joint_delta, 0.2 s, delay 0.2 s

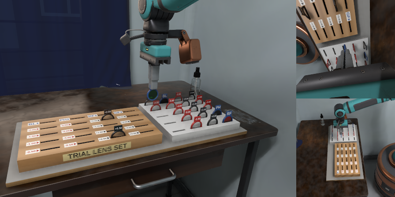R joints -3 2 105 0 72 93, 666 31 134, 0 -1 -100, 100 1 0, 2. Camera 68 317 338, 85 -39 -35, -40 -92 4

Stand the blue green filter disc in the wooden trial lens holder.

R451533462503505548498
